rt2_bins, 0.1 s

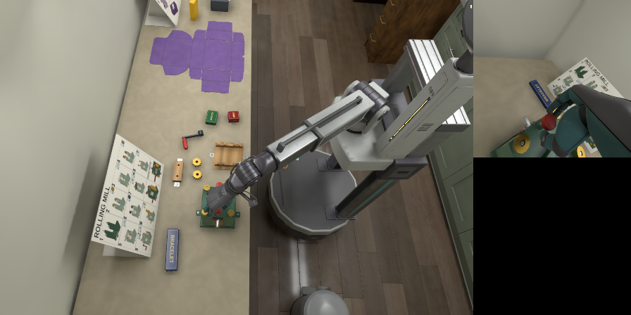R 669 429 204, -1 0 -100, 92 38 -1, 33, tips 15 24 121, 24 71 123, 6 72 123, -8 30 74, -17 30 64. Base. Camera 688 820 1370, -7 -47 -88, -100 3 6

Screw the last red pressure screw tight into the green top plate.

0 128 128 128 128 128 170 162 128 128 128 128 129 128 128 128 128 128 128 129 128 129 129 128 128 128
